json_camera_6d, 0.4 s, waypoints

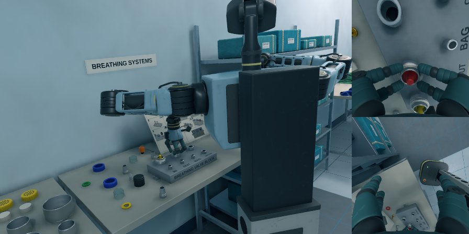R 449 -68 1248, 9 96 25, 27 22 -94, 112, tips 19 -66 131, 19 66 131, -19 66 131, -19 -66 131. L 2 181 1185, 9 96 25, 44 19 -88, 22, tips 19 19 109, 19 -19 109, -19 -20 109, -19 20 109. Base. Camera 525, -9 -96 -25
{"right": {"position": [0.449, -0.068, 1.248], "rotation": [0.958, -0.152, 0.241, 0.271, 0.221, -0.937], "gripper": 0.112, "thumb": [0.019, -0.066, 0.131], "index": [0.019, 0.066, 0.131], "middle": [-0.019, 0.066, 0.131], "ring": [-0.019, -0.066, 0.131]}, "left": {"position": [0.002, 0.181, 1.185], "rotation": [0.894, -0.188, 0.406, 0.438, 0.188, -0.879], "gripper": 0.022, "thumb": [0.019, 0.019, 0.109], "index": [0.019, -0.019, 0.109], "middle": [-0.019, -0.020, 0.109], "ring": [-0.019, 0.020, 0.109]}, "base": [0.000, 0.000, 0.000]}

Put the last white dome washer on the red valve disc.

{"right": {"position": [0.449, -0.068, 1.248], "rotation": [0.958, -0.153, 0.241, 0.271, 0.221, -0.937], "gripper": 0.112, "thumb": [0.019, -0.066, 0.131], "index": [0.019, 0.066, 0.131], "middle": [-0.019, 0.066, 0.131], "ring": [-0.019, -0.066, 0.131]}, "left": {"position": [0.002, 0.181, 1.185], "rotation": [0.894, -0.189, 0.406, 0.438, 0.188, -0.879], "gripper": 0.040, "thumb": [0.019, 0.029, 0.113], "index": [0.019, -0.029, 0.113], "middle": [-0.019, -0.029, 0.113], "ring": [-0.019, 0.029, 0.113]}, "base": [0.000, 0.000, 0.000]}
